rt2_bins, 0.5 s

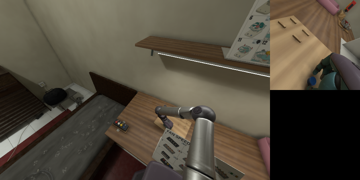R 515 138 26, 0 0 -100, -2 -100 0, 17, tips 15 25 125, 15 70 126, 6 43 74, -10 40 66, -21 39 60. Base. Camera 14 198 896, 62 38 -69, 52 -85 0

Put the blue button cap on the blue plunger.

0 128 128 128 128 128 128 237 128 134 128 128 121 128 128 128 128 128 128 128 128 128 128 128 128 128
